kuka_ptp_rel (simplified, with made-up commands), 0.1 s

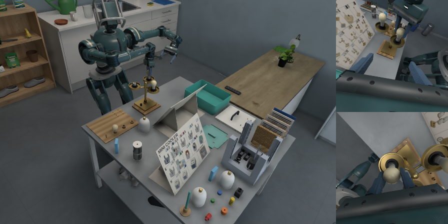R joints 101 3 -88 86 102 -94 -158, 400 71 266, -1 -1 -100, 89 -46 -1, 43. L joints 67 87 -59 111 -41 68 -62, 394 263 309, 14 -81 -57, -99 -17 0, 99. Torso joints 367. Base. Camera 1527 -1063 1193, -48 61 -63, 74 67 8

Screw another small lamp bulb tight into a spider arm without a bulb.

R: GRIP(36.2)
